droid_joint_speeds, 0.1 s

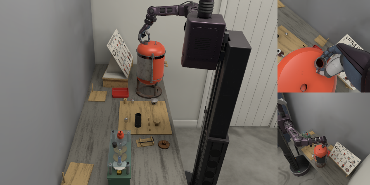R joints 96 90 -105 81 108 -67 -26, 379 -491 410, -32 7 -95, 92 28 -28, 29, tips 14 22 105, 20 63 105, 6 63 104, -9 36 47, -19 35 43. Torso joints 918. Base. Camera 135 1104 983, 15 -84 -52, -98 -19 3

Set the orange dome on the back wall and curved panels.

[-0.07, -0.04, -0.05, -0.11, 0.15, 0.06, -0.11, 0.84, 0.000, 0.000, 0.000, 0.000, 0.000, 0.000, 0.000, 0.000, 0.000, 0.000, 0.000, 0.000, 0.000, 0.000, 0.000, 0.000, 0.000, 0.000, 0.00]
